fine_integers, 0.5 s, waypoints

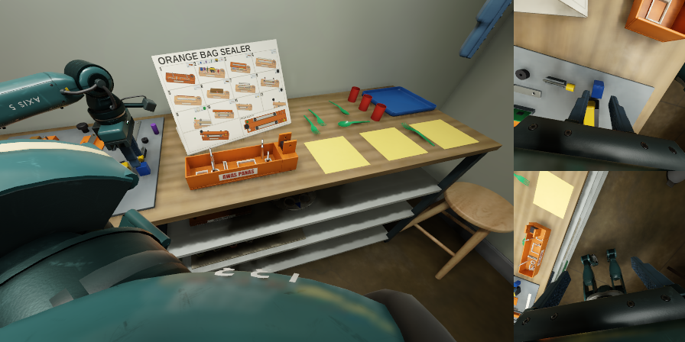R 411 -65 384, 0 0 -100, 0 -100 0, 110. L 238 548 76, -1 0 -100, -60 -80 0, 36. Base. Head 34 46. Camera 96 46 435, 57 39 -72, 57 -82 0
41148,-6535,38428,31415,-2,0,11000,23771,54795,7615,-29815,9870,126,3551,0,0,0,6010,7997

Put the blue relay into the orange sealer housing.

41146,-6534,38430,31416,-2,-1,11000,24058,55013,3924,-29909,9371,63,3551,-4,-11,1,6004,7992
